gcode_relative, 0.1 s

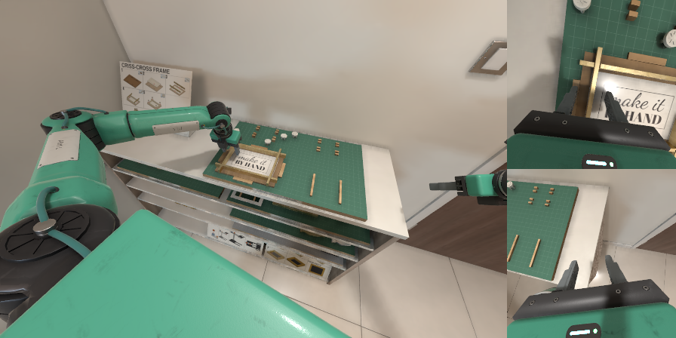R 655 -285 965, 50 29 -82, 51 -86 0, 52. L 594 410 847, 26 4 -96, 16 -99 0, 52. Base. Camera 124 39 1376, 59 33 -74, 48 -88 0

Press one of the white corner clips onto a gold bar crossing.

T2 G91 G1 X0.0 Y0.1 Z4.9 A0.2 B-0.4 C0.0 S52.4
